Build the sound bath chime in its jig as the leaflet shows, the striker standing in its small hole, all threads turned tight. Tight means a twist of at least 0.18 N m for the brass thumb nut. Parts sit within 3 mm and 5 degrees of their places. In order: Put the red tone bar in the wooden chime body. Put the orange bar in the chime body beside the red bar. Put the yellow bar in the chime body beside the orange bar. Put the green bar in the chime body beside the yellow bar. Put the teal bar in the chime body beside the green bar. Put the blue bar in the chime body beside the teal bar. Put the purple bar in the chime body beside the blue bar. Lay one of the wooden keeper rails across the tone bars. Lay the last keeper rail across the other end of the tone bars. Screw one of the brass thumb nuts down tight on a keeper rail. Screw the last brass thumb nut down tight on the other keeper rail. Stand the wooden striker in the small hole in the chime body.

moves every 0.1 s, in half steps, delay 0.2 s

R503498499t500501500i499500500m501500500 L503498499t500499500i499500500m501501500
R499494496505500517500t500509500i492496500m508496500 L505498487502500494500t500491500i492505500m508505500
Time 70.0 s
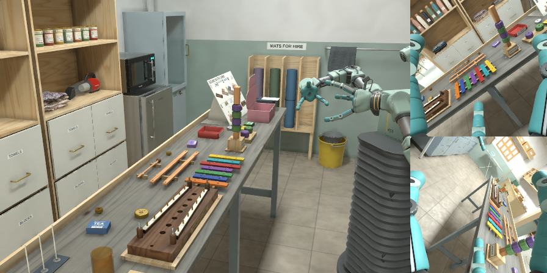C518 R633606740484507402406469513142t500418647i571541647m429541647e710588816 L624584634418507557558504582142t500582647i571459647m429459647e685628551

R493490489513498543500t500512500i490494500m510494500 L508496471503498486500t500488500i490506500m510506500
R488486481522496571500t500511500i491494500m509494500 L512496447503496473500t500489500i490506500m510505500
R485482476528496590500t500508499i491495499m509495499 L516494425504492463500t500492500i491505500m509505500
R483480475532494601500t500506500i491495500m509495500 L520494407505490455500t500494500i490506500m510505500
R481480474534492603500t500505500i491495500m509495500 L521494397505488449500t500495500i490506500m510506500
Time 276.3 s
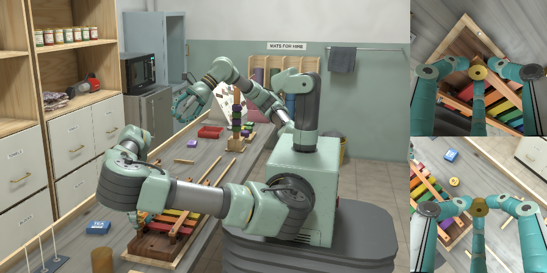C518 R477591601433567467492537593020t500482646i516509645m485509646e568592645 L453642505500600500417500556030t500523647i520488646m479488647e460582435

L501498498500354500500
Rt501511495i486490492m513494493 L503498499500356500500
L503498499500366500500
L501498496500404500500
L501498498
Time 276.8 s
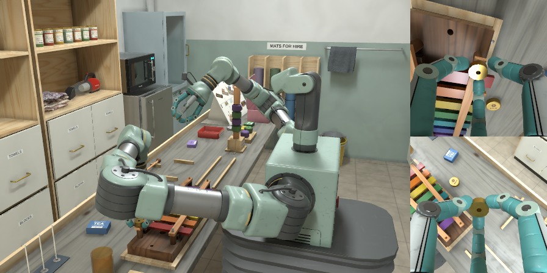C518 R477591601433567467492537593020t500482646i516509645m485509646e568592645 L453643505500600500413500452030t500523647i520488646m479488647e459586435

L501498496500480500500
Lt500494499i497502500m504502500
Li490506500m510506500
Lt500494500
Lt500496498i497502498m503502498
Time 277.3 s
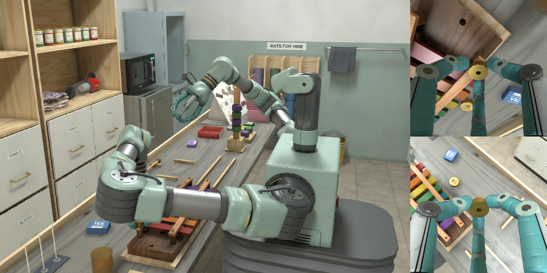C518 R477591601433567467492537593020t500482646i517509645m485509645e568592645 L453643505500600500433500426027t500520647i519489646m481489647e459588435

Lt500484492i484509488m517509488
Lt500474484i472516477m529516476
L503496499500508500500t500471481i468519473m532518472
L503496499500542500500t500473482m531517474
L503494499500580500500t500474483m531517475
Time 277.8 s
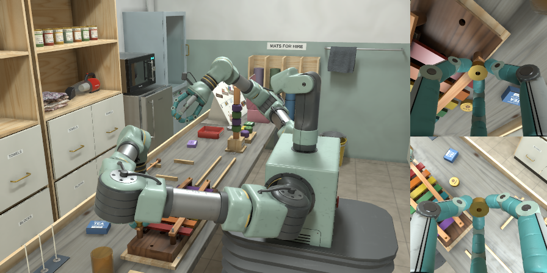C518 R477591601433567467492537593020t500482646i517509645m485509645e568592645 L453643505500600500433500426019t500517646i516491645m485492645e459589435

L503494499500608500500t500474484m531515476
L503494499502620501500t500477486i473519478m529513479
L503494499502624501500t500482491i479517485m524508486
L503494499502624501500
L503494497500624500500
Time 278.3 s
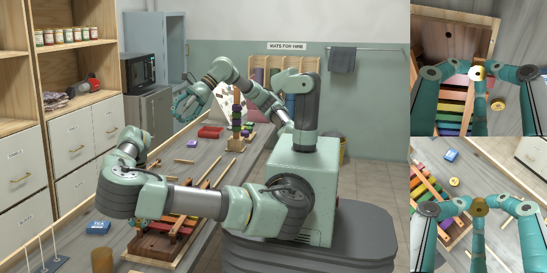C518 R477591601433567467492537593020t500482646i517509645m485509645e568592645 L453643505500600499403500475018t500516645i515489645m484494645e459586435

L503494497500616500500
L501494496500584500500
hold
Lt500479488i476519481m527510482
hold
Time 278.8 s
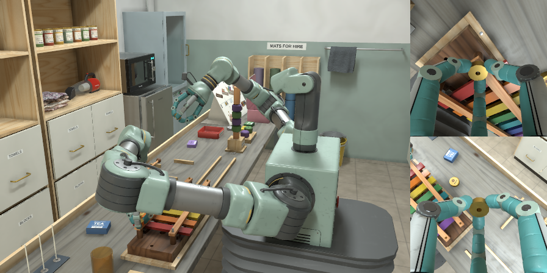C518 R477591601433567467492537593020t500482646i517509645m485509645e568592645 L454643505500600500413500549019t500517646i515490645m484493645e460583435

Lt500477486i474520479m529510480
Lt500474484i470522475m533513476
L501494496500522500500t500474483i470522474m533513475
L501494496500558500500t500474484
Rt501511495i486491493m512494494 L501494496500592500500
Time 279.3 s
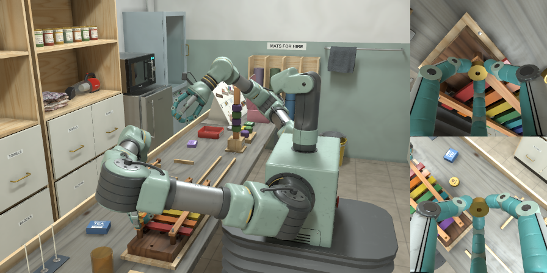C518 R477591601433567467492537593020t500482646i517509645m485509645e568592645 L453643505500600500415500552018t500517645i516490645m485493645e460583435

Rt501511495 L501494496500612500500
Rt501511495i485490492 L501494496500620500500
Rt501511495i484490491 L501494496500622500500
Rt501511495 L501494496500622500500
Rt501511495 L499494497502622501500
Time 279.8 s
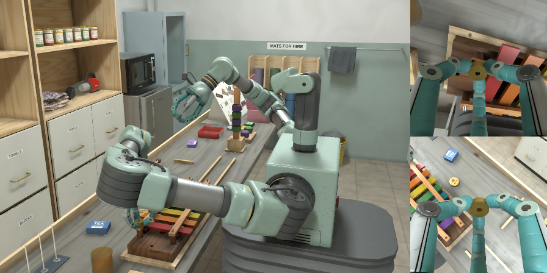C518 R477591601433567467492537593020t500482646i517509646m485509646e568592645 L454643505500600499463501593018t500516645i515490645m485493645e461581435

Rt501511495 L499494497502612501500
Rt501511495 L499494497502594501500i470523473m534511475
Rt501511495 L499494497499578502500
Rt501511495 L501494498500568500500i472525473
Rt501511495 L501494498500566500500
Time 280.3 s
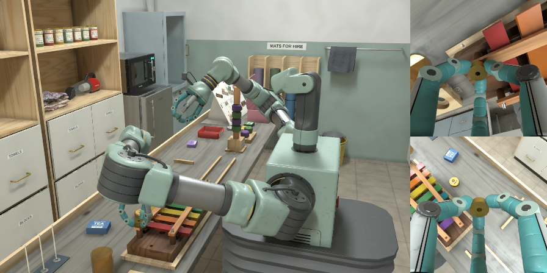C518 R477591601433567467492537593020t500482646i517509646m485509646e568592645 L454643505500600500537500593018t500516645i514489645m484494645e462578435

Rt501511495 L501494498500564500500i472526473m536508475
Rt501511495 L501494498500564500500
Rt501511495 L501494498499564502500i473528473m536506475
Rt501511495 L501494498500554500500
Rt501511495 Li474530472m537505475
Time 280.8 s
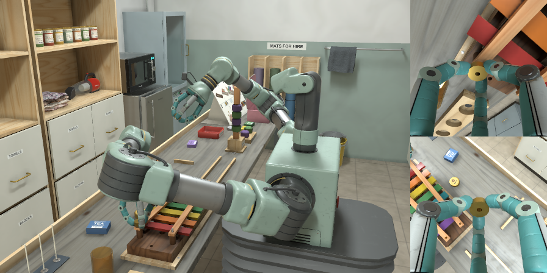C518 R477591601433567467492537593020t500482646i517509646m485509646e568592645 L454643505500600499573500568018t500516645i513487645m483495645e462577435

Rt501511495
Rt501511495 Li475532472m537503476
Rt501511495
Rt501511495 Lt499475485i476533472m538501476
R503498492502498501500t501511495 Lt499482490i478524480m529505483
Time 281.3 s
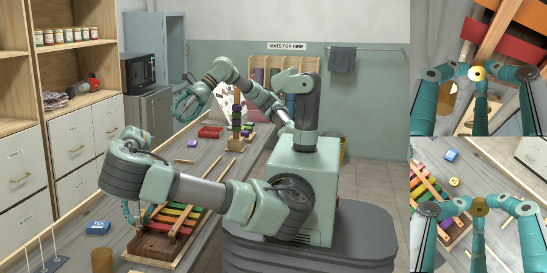C518 R477591601433567467492537593020t500482646i517509646m485509646e568592645 L454643505500600499585500553018t500516645i512486645m483496645e462577435

R502504475511492500500t501511495 L501494498501502503500t500495498i494507497m509501497
R502514452522482499500t501511495 L499490497t500501500i501500500m499500500
R501524420537468498500t501511495 L499474491507498505500t500502500i502499500m499498500
R500534392547456498500t501511495 L496456482513494507500t500499499i500501499m501499499
R501542371556446497500t501511495 L492436461520488509500t500500499i501500500m501499499
R501544360559440495500t501511495 L485424440528484512500t500506500i507498501m495496500
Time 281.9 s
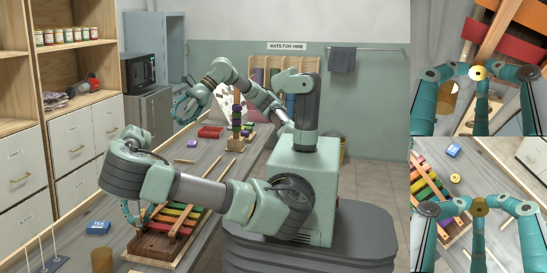C518 R477593596436570468484528595020t500482646i517509646m485509646e565590645 L453642505499600500585501553023t500519646i514485645m480496646e462576435

R500548356557436495500t501511495 L479422416534482512500t500512501i511498501m492492501
R500548356555434494500t501511495 L471422401538480513500i511499501m493491501
R500548356552430491500t501511495 L467428389538480513500t500507501m496493501
R502548356550428490500t501511495 L465430384538480513500i504500501m498496501
R501548358546428489500t501511495 L465434384538480511500
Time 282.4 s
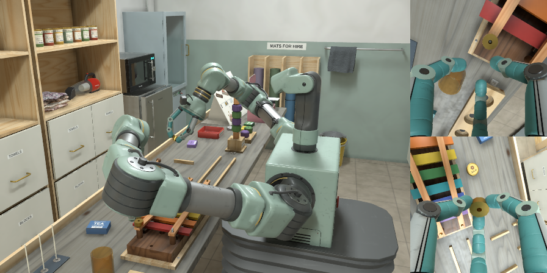C518 R477602572449582474451497587020t500482646i517509646m485509646e545580636 L450630496492598516580497560036t500526646i521484646m476491646e470576414

R501548358544426488500t501511495 L465434384538482511500
R501550360541424487500t501511495 L465434384541482510500i501500500
R502550361539424484500t501511495 L465432384541482510500m500499500
R502550361536422483500t501511495 L466432386542482508500
R502548361532422482500t501511495 L465434388540482508500
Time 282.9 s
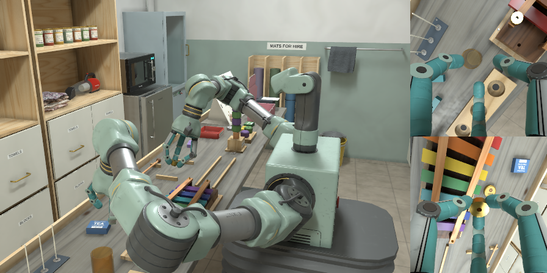C518 R477613541468593484413477543020t500482646i517509646m485509646e522570614 L442615471479588542571484568045t500531646i526484647m473485647e486586388

R501550360528420480500t501511495 L468438398536484506500
R502550363524420479500t501511495 L472446410532488505500
R501550371520424479500t501511495 L480458431527490503500
R503548389516430480500t501511495 L486470450518494502500
R503544420510444482500t501511495 L492482474510496501500
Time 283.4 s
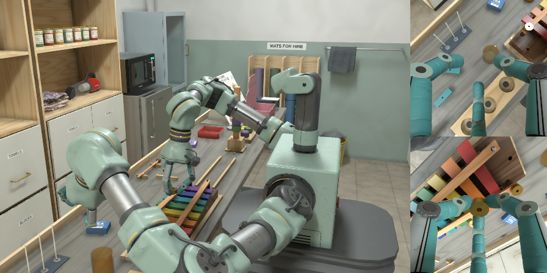C518 R477623515485599493402485492020t500482646i517509646m485509646e505566584 L435603452470574560565470570045t500531646i527484646m474485647e499596376

R503538450507460487500t501511495 L499488491
R502526477503476492500t501511495
R503512492t501511495
Rt501511495 L504496501
R504498501499500502500t501511495
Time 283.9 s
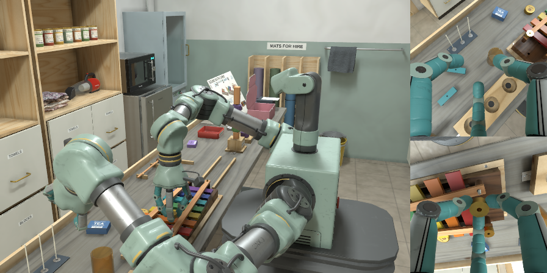C518 R478633496500600500413500451020t500482646i517509646m485509646e498570564 L432598444467567566563463569045t500531646i527484646m474485647e501598375

Rt501511495
Rt501511495
R502496501t501511495
Rt501511495
Rt501511495 L503496503
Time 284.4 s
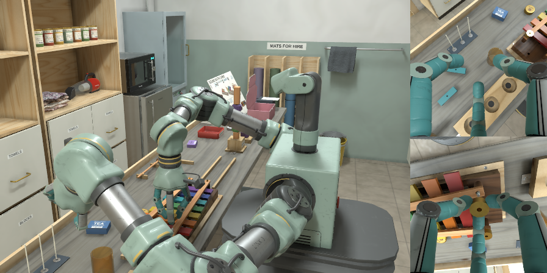C518 R478634496500600500414500449020t500482646i517509646m485509646e498571564 L432598443467567566563463569045t500531646i527484646m474485647e502598374

Rt501511495 L504496506
Rt501511495
Rt501511495 L504496506
Rt501511495
Rt501511495
Rt501511495
Rt501511495
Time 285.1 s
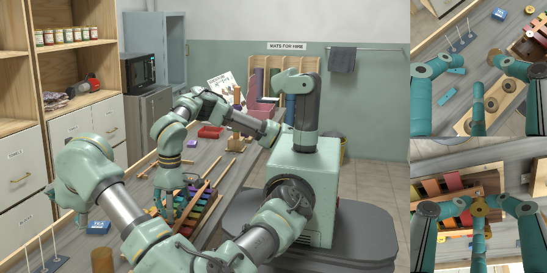C518 R478634496500600500414500449020t500482646i517509646m485509646e498571564 L432598444467567566563463569045t500531646i527484646m474485647e501597375

R504502501t501511495
R503510503t501511495
R503518503t501511495
R503524503t501511495
R503524503t501511495
R503522503t501511495i483490490
R503518503t501511495
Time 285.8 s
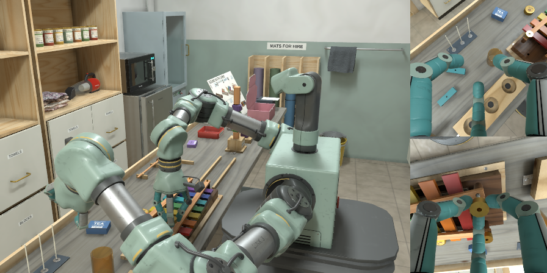C518 R478637496500600500414500449020t500482646i517509646m485509646e497572564 L432598444467567566563463569045t500531646i527484646m474485647e501597375

R503514503t501511495i484490491
R504510501t501511495
R504508501t501511495
R504508501t501511495
R504510501t501511495
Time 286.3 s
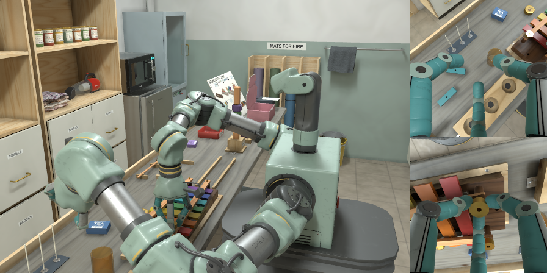C518 R478641497500600500414500449020t500482646i516509645m485509646e496575565 L432598444467567566563463569045t500531646i527484646m474485647e501597375

R502508501t501511495
Rt501511495
R504500501t501511495
Rt501511495
Rt501511495
Rt501510495i485490491
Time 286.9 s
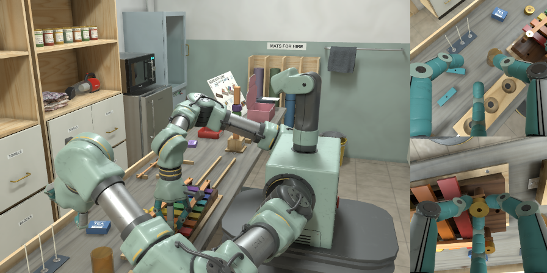C518 R478642497500600500414500449020t500482646i516510645m485509646e496576565 L432598444467567566563463569045t500531646i527484646m474485647e501597375

R504500501500504500500t501511495
R504500501500540500500t501511495
R504500501500584500500t501510495i485491492
R504500501500622500500t501510495e492518497
R502500501500640500500t501510495
R502500501500648500500t501510495
R502500501500648500500t501510495
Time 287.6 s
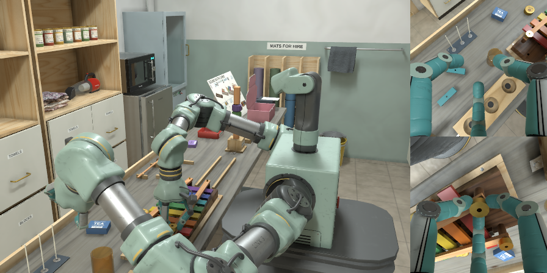C518 R478643497500600500400500490020t500482645i517509645m485509646e496576565 L432598444467567566563463569045t500531646i527484646m474485647e501597375

R502500501500650500500t501511495i484490491
R502500501500648500500t501511495e492524499
R501498503500650500500t501511495
R501498503500650500500t501511495i485491491
R501498503500650500500t501511495i484491491m511493494
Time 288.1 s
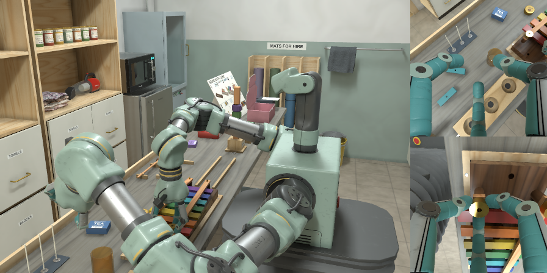C518 R478643497500600500439500579020t500482645i517509645m485509645e495580565 L432598444467567566563463569045t500531646i527484646m474485647e501597375

R499500502500648500500t501511495e492528499
R501498503502648501500t501511495
R501498503502648501500t501511495m512495494
R501498503502648501500t501511495e492530497
R501498504501648503500t501511495
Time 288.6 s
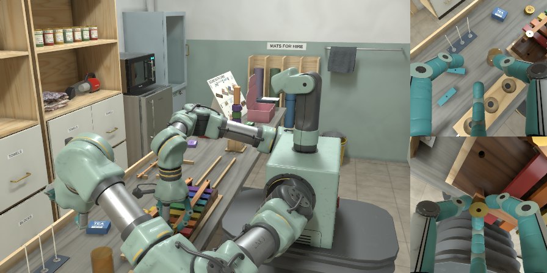C518 R478643496501600500526500597020t500482646i516509645m484508645e493584565 L432598444467567566563463569045t500531646i527484646m474485647e501597375

R501498504499648502500
R501498504502648501500
R501498504500648500500e492538497
R502498505500648500500
R502498505500648500500
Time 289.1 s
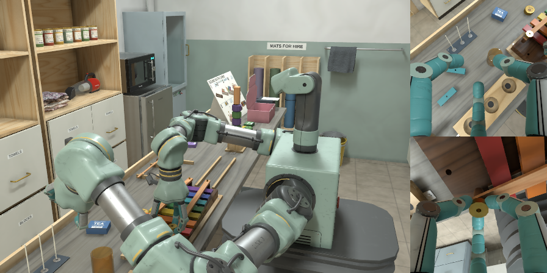C518 R478643496500600500598500519020t500482645i516509645m484508646e492590565 L432598444467567566563463569045t500531646i527484646m474485647e501597375

R502498505502648501500
R503498503502648501500
R503498503502648501500
R505498504500648500500t501510495i487489492m514494493e495542490
R505498504500648500500e497534490 Le503496499
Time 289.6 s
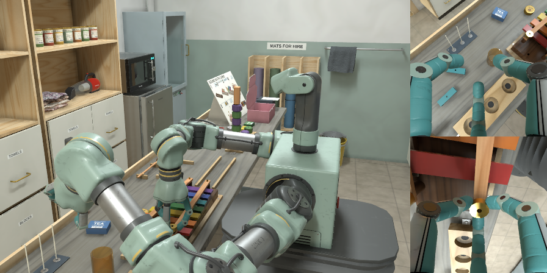C518 R477643496500600500575500434020t500483645i515510645m484509646e491597564 L432598444467567566563463569045t500531646i527484646m474485647e501597375

R503498503500648500500
R505498504500642500500
R506498502500606500500
R506498502500562500500
Rt501510496i485491492m512493494
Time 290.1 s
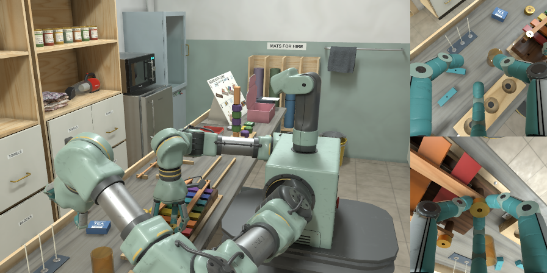C518 R477643497500600500475500403020t500483645i517509645m485510645e490603563 L432598444467567566563463569045t500531646i527484646m474485647e502597375

hold
hold
hold
Rt501507497i489493495m509495496
Rt500502499i497498499m503498499
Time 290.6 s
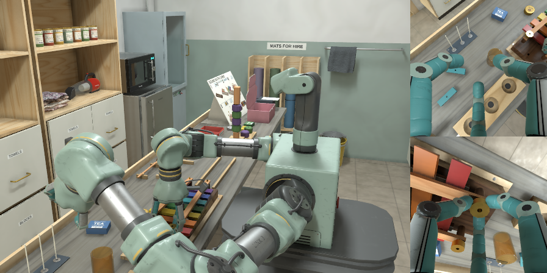C518 R478643497500600500457500410022t500482646i517510646m484510646e490605562 L432598444467567566563463569045t500531646i527484646m474485647e502597374

Rt500499500i501500500m499500500
Rt500498500i502501500m498501500
Rt500498500
hold
R502498501500490500500
R502498501500452500500i499499500
R502498501500410500500
R502496501500378500500m501500499
R503496503500364500500
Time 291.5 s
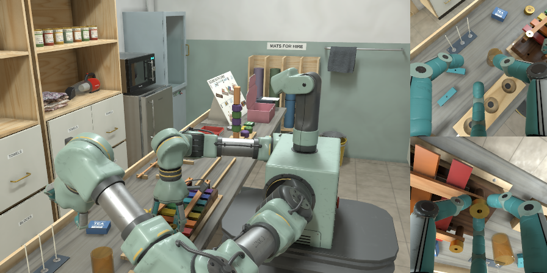C518 R478643497500600500460500408026t500480646i519511646m482511646e490604562 L432598444467567566563463569045t500531646i527484646m474485647e502597374

R503496503498360499500
R503496503498358499500
R504498501498358499500m501500500
R504496501500358500500e504470499
R502498501500358500500
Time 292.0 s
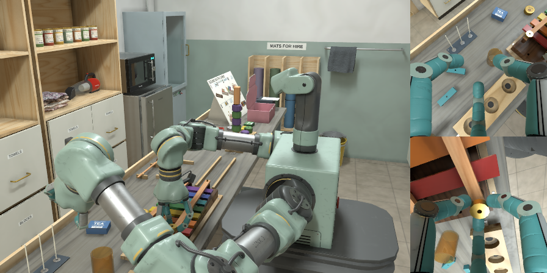C518 R478643497500600500550500413026t500480646i518510646m481511645e491597564 L432598444467567566563463569045t500531646i527484646m474485647e502597374

R502496501500358500500
R502498501500358500500
R503496503500358500500m502500500
R504498501500358500500m501500500
R504496501500358500500
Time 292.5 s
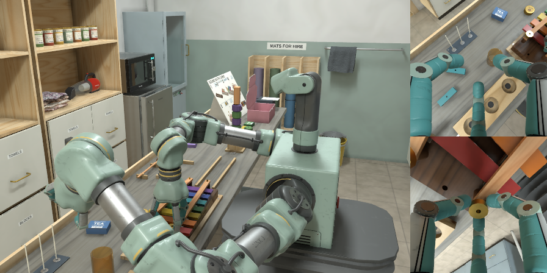C518 R478643497500600501599500483026t500480646i518510646m482511646e492590565 L432598444467567566563463569045t500531646i527484646m474485647e502597374

R504498501498358499500e504482499
R503496503498358499500
R501498503498358499500
R503496503500358500500
R504496501500358500500
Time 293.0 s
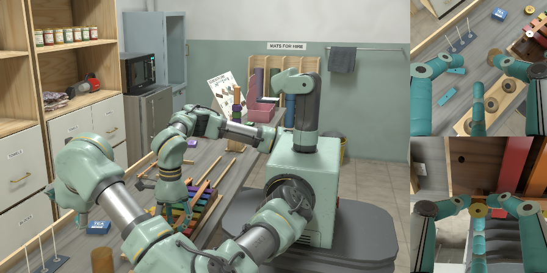C518 R478643497500600500561500579026t500479646i518510646m482511646e493585565 L432598444467567566563463569045t500531646i527484646m474485647e502597374

R504496501500358500500t500502499
R504498501500358500500e504488495
R502498501500358500500
R501498503498358499500t500502499
R501496503498358499500
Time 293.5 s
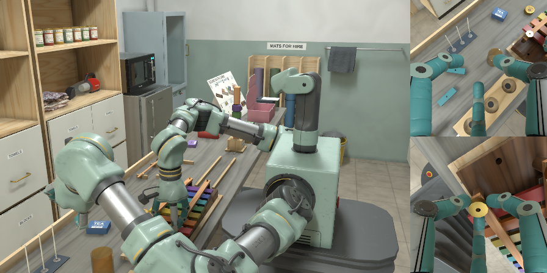C518 R478642497500600501469499595026t500479646i518510646m483511646e494580565 L432598444467567566563463569045t500531646i527484646m474485647e502597374

R504496501500358500500
R503496503500358500500
R504498501500358500500
R502498501500368500500
R502498501500404500500
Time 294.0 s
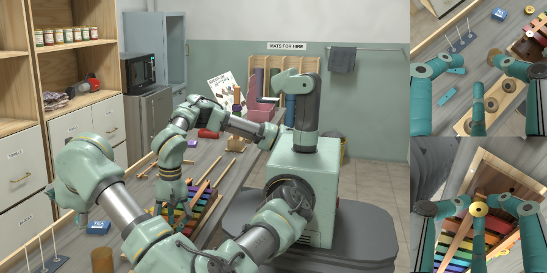C518 R478642497500600500404500527025t500480645i518511646m483511646e496577564 L432598444467567566563463569045t500531646i527484646m474485647e502597374

hold
hold
Rt500497502i497498501m502498501
hold
Rt500497501i501500500m503498500
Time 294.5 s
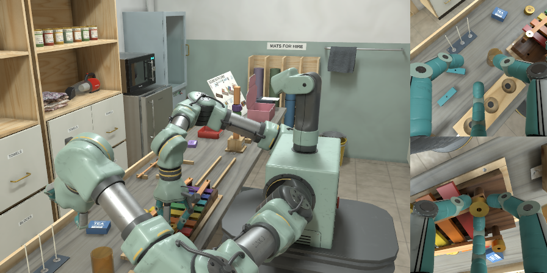C518 R478642497500600501406500467025t500480645i518511646m483511646e496575564 L432598444467567566563463569045t500531646i527484646m474485647e502597375

Rt500503499i496498498m503498498
Rt500508497i490494495m509495495
Rt500513495i484491492m514492492
Rt500509496i486492493m512493493
hold
R504496501500510500500m512493493
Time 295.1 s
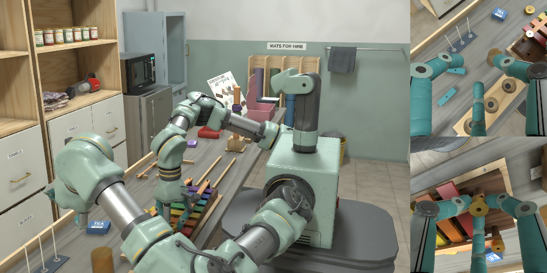C518 R477643497500600501406500466021t500481646i516509646m485509646e496575564 L432598444467567566563463569045t500531646i527484646m474485647e502597374

R504496501500550500500t500508496i486492492e496512501
R504496501500594500500m513493493
R504496501500630500500t500509496i485492492
R504496501500644500500
R504496501499650502500i485492492m514493493
R504496501499650502500t500510496e493520502
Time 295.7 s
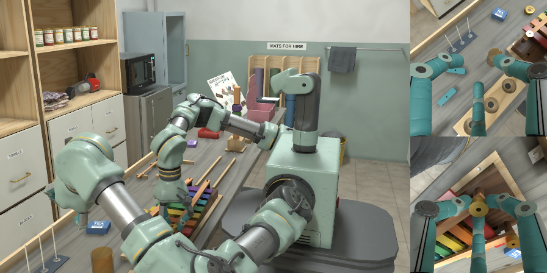C518 R478643497500600501400500505021t500481645i516509646m485508645e496576564 L432598444467567566563463569045t500531646i527484646m474485647e502597374

R504496501499650502500
R502496501500650500500
R502496501500650500500
R502496501500650500500
R502496501502650501500e492524497
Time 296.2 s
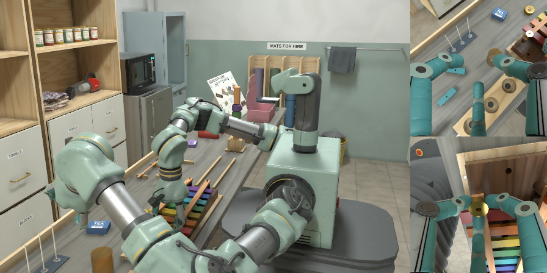C518 R478643497500600500453500588020t500481646i516509646m485508646e495580565 L432598444467567566563463569045t500531646i527484646m474485647e502597374

R499496502502650501500
R499496502502650501500
R499496502499652502500
R501496503499652502500
R501496504499652502500e492530499
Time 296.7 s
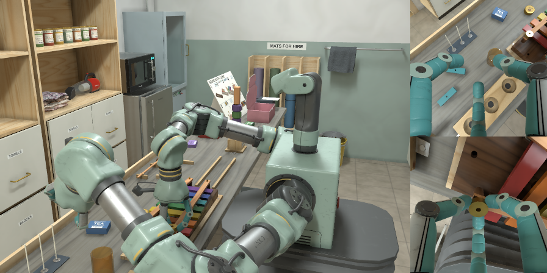C518 R478643496501600501551499586021t500481646i516509646m485508646e493584565 L432598444467567566563463569045t500531646i527484646m474485647e502597375

R501496504502650501500m515494492
R501496504502650501500
R502496505502650501500
R502496505500650500500
R502496505500650500500e493538495
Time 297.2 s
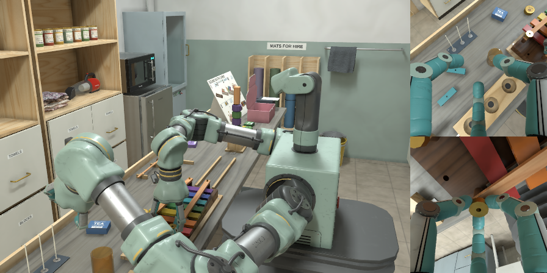C518 R478643496500600500600500500021t500482646i516510646m485509646e492589565 L432598444467567566563463569045t500531646i527484646m474485647e502597374

R502496505500650500500
R504496506500652500500
R505496504500652500500
R505496504500652500500
R505496504500650500500e495540485
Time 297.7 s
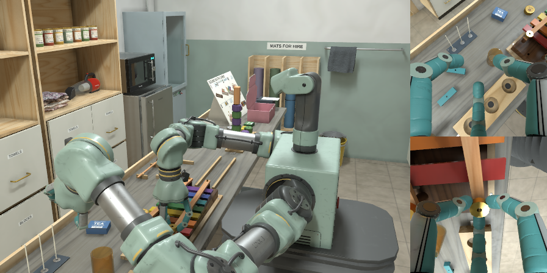C518 R477643496500600500551500414021t500482645i516510646m485510646e491596565 L432598444467567566563463569045t500531646i527484646m474485647e502597375

R506496502501650498500t500508496i484491491m515492491
R506496502501640498500
R506496502501600498500
hold
hold
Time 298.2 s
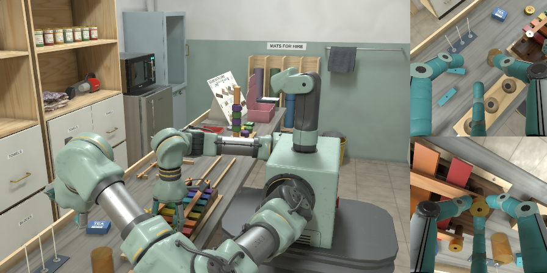C518 R477643497500600500461500408020t500482645i517510646m486510646e490604563 L432598444467567566563463569045t500531646i527484646m474485647e502597374

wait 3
Rt500506497i488494494m510495495
Rt500502500i496498499m503498499
Rt500499500i501500500m499500500
Rt500498500i502501500m498501500
R504496501t500498499
Rt500498500
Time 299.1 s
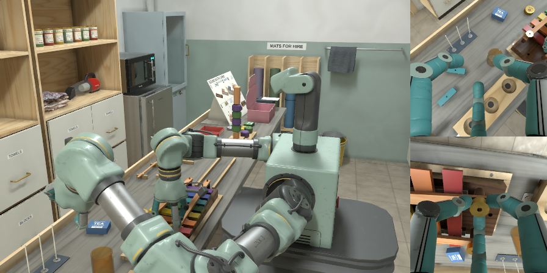C518 R478643497500600500433500426023t500481646i517511647m484510646e490606562 L432598444467567566563463569045t500531646i527484646m474485647e502597374

R502498501499490502500t500499500
R502498501499450502500
R502498501500406500500
R504496501500372500500m501500499
R504496501500356500500e504464508
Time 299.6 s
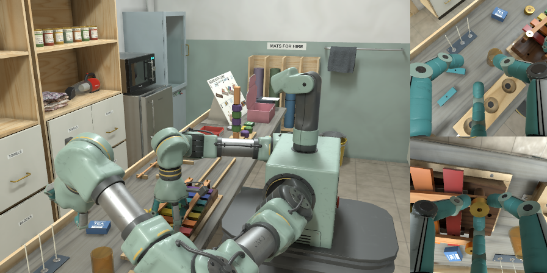C518 R478643497500600500438500422026t500479645i519511646m483511646e490605562 L432598444467567566563463569045t500531646i527484646m474485647e502597374

R504496501500352500500
R504498501500350500500
R504498501500352500500m501500500
R504498501500352500500
R504498501500352500500e506468502
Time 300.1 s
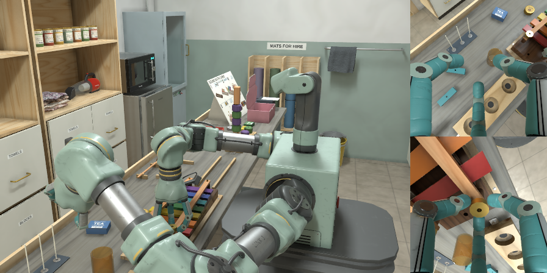C518 R478642497500600500527500404027t500479645i519511646m482511646e490598564 L432598444467567566563463569045t500531646i527484646m474485647e502597374

R501496503500350500500
R501496503500350500500
R501496503500350500500
R502498501498350499500e506476502
R504498501498350499500
